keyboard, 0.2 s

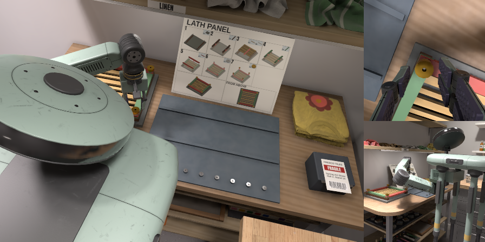R -101 789 701, 0 100 0, -97 0 -24, 42. Base. Camera 1682, 6 77 63, 100 -8 0

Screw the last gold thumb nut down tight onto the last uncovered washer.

> d1 r25 w5 z3
